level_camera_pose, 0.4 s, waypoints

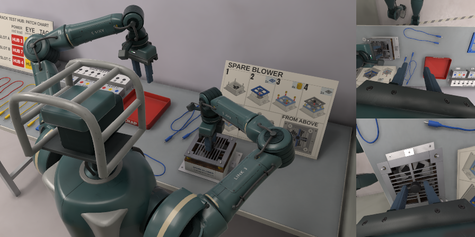R 58 861 830, -1 100 0, 43 0 90, 42. L -159 614 918, 1 100 0, -78 1 62, 42. Base. Camera 968, -5 66 75, 100 7 0
R515715457499600500543500590042 L460653480501600500422501562042 B500500500

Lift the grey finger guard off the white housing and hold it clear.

R514715457499600501543500590014
